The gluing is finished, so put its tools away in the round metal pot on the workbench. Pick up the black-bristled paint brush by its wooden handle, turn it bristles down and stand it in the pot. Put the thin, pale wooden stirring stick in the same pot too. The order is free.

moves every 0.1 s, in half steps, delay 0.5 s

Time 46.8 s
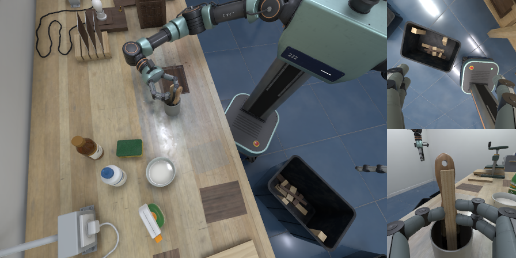C568 R493658348570510430429499429013t500483631i512513631m488513630e514647438 L667643269500600500413500550126t500575645i512426647m488426647e719548317

hold
hold
hold
hold
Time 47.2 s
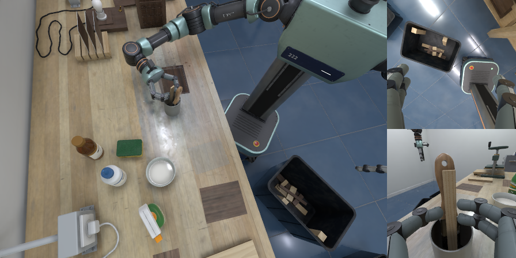C568 R493658348570510430429499429024t500477630i512519631m488518630e514647438 L667643269500600500413500550126t500575645i512426647m488426647e719548317

R499498506
R494496511
R484490526
R471484546
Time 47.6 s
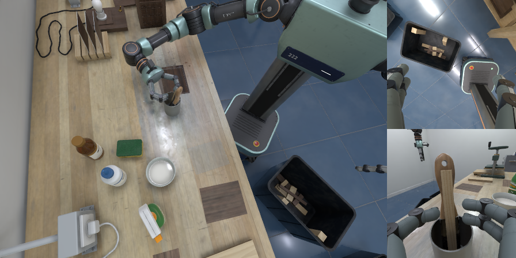C568 R493658348570510430429499429030t500475629i512523631m488523630e514647438 L667643269500600500413500550126t500575645i512426647m488426647e719548317

R465478570498498499500
R461470590
R461466595
R463466582
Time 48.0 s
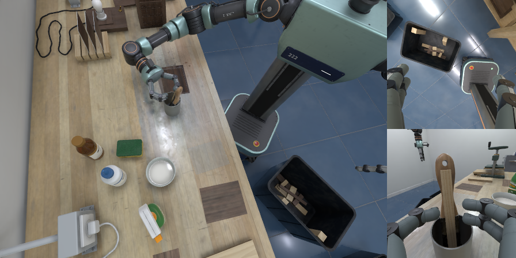C568 R491658349570510430429499429030t500475629i512523631m488523630e513646439 L667643269500600500413500550126t500575645i512426647m488426647e719548317

R470472566
R478480545502500501500
R488488527
hold
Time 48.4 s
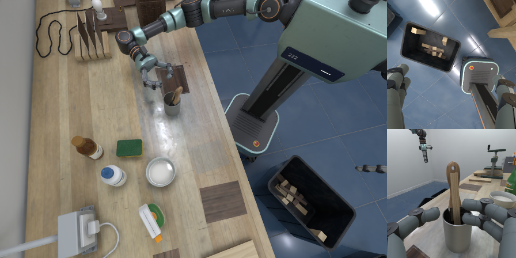C568 R483653365571509430430499429030t500475629i512523631m488523630e511637445 L667643269500600500413500550126t500575645i512426647m488426647e719548317

hold
hold
hold
hold
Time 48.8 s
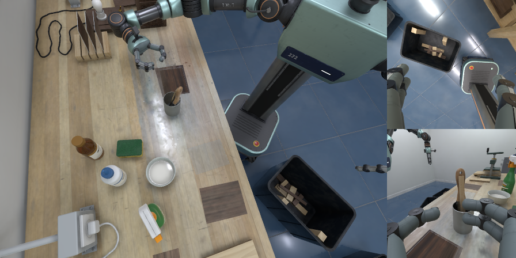C568 R477648377570510430429499429030t500475629i512523631m488523630e509632447 L667643269500600500413500550126t500575645i512426647m488426647e719548317

hold
hold
hold
hold
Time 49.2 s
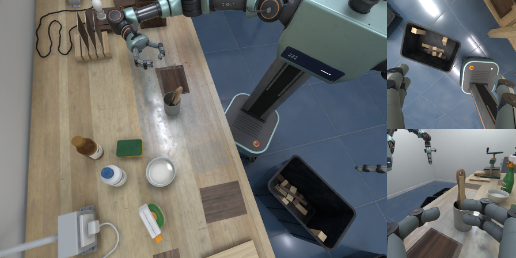C568 R476648378571510430430499429030t500475629i512523631m488523630e509632446 L667643269500600500413500550126t500575645i512426647m488426647e719548317

hold
hold
hold
hold
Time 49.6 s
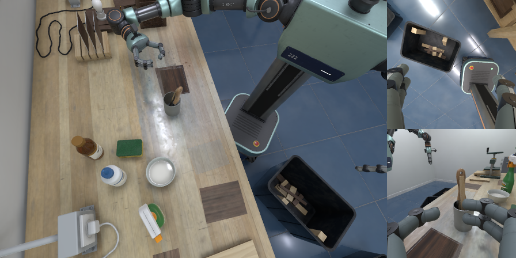C568 R476648378571510430430499429030t500475629i512523631m488523630e509632446 L667643269500600500413500550126t500575645i512426647m488426647e719548317

hold
hold
hold
hold
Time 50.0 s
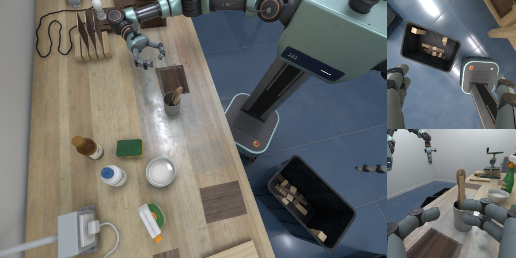C568 R476648378571510430430499429030t500475629i512523631m488523630e509632446 L667643269500600500413500550126t500575645i512426647m488426647e719548317

done
